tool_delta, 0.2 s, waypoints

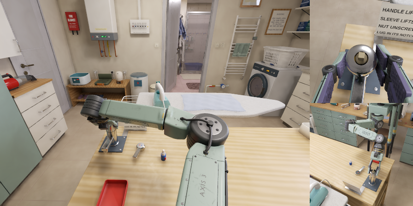R -222 415 583, -7 75 66, 99 0 11, 48. Camera 546, 0 45 89, 100 0 0

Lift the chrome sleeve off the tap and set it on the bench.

R505500495500499500491
